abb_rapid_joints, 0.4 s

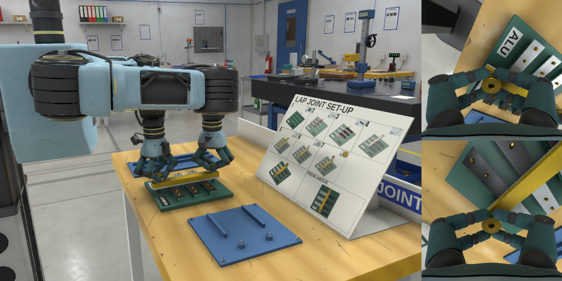R joints 86 6 -101 79 88 -78 -62, 455 41 50, 0 0 -100, -72 70 0, 3, tips 19 -10 108, 19 9 108, -19 8 108, -19 -9 107. L joints 89 26 -108 130 -103 76 137, 279 40 51, 0 0 -100, 85 53 -1, 5, tips 19 10 110, 19 -11 110, -19 -13 110, -19 12 109. Torso joints 674. Base. Camera 81 -839 425, 37 89 -28, 92 -39 -2
T_ROB_R: MoveAbsJ [85.9,5.9,-101.2,79.3,88.1,-78.0,-61.8], vmax, fine, tool0;
T_ROB_R: g_MoveTo 2.6;
T_ROB_R: Set_thumb [18.6,-9.6,107.9];
T_ROB_R: Set_index [18.6,9.2,107.6];
T_ROB_R: Set_middle [-18.6,7.5,108.1];
T_ROB_R: Set_ring [-18.6,-8.7,107.4];
T_ROB_L: MoveAbsJ [89.1,25.9,-108.1,129.6,-102.6,76.3,137.4], vmax, fine, tool0;
T_ROB_L: g_MoveTo 4.9;
T_ROB_L: Set_thumb [18.6,10.2,109.5];
T_ROB_L: Set_index [18.6,-10.8,109.6];
T_ROB_L: Set_middle [-18.6,-13.1,110.2];
T_ROB_L: Set_ring [-18.6,12.0,109.2];
Set_torso [674.1];
Set_base [0.0,0.0,0.0];

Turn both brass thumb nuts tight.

T_ROB_R: MoveAbsJ [85.4,6.2,-100.3,79.7,87.6,-78.6,-1.3], vmax, fine, tool0;
T_ROB_R: g_MoveTo 0.0;
T_ROB_R: Set_thumb [18.6,-7.4,105.9];
T_ROB_R: Set_index [18.6,5.8,105.0];
T_ROB_R: Set_middle [-18.6,2.4,104.4];
T_ROB_R: Set_ring [-18.6,-5.9,105.3];
T_ROB_L: MoveAbsJ [90.3,25.8,-108.9,129.8,-102.1,75.2,125.6], vmax, fine, tool0;
T_ROB_L: g_MoveTo 0.0;
T_ROB_L: Set_thumb [18.6,6.2,107.7];
T_ROB_L: Set_index [18.6,-5.7,106.4];
T_ROB_L: Set_middle [-18.6,-7.7,106.1];
T_ROB_L: Set_ring [-18.6,8.0,106.2];
Set_torso [673.0];
